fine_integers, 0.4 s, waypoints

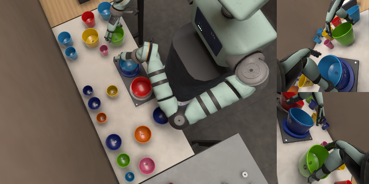R 433 -267 79, 0 0 -100, 89 45 0, 81, tips 12 -12 103, 18 88 104, 4 86 105. L 437 -100 92, -2 -3 -100, -83 56 0, 81, tips 13 20 98, 18 -98 100, 3 -100 99. Base. Camera 546 258 1050, -9 -20 -98, -90 44 -1
43325,-26710,7901,-16424,-26771,12,8060,1227,-1171,10270,1784,8835,10425,363,8563,10545,43715,-10008,9227,14524,-27489,269,8060,1317,2050,9762,1770,-9778,10028,297,-9952,9925,0,0,0

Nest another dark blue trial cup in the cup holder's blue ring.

43366,-21766,14924,-16264,-26803,57,7255,1255,-112,10548,1773,8340,10570,363,8114,10590,43454,-7990,13696,14564,-27559,204,8060,1309,2081,9719,1795,-10062,9776,305,-9989,9897,-12,0,2
